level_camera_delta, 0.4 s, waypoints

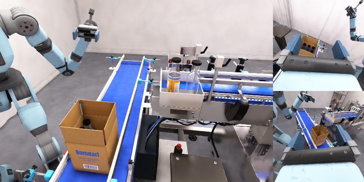R -544 164 311, 60 7 79, 76 -36 -54, 94. L -255 221 849, 6 7 -100, -99 -13 -7, 94. Camera 1397, 0 54 84, 100 1 0

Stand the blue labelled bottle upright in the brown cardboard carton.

L518500479503493503500
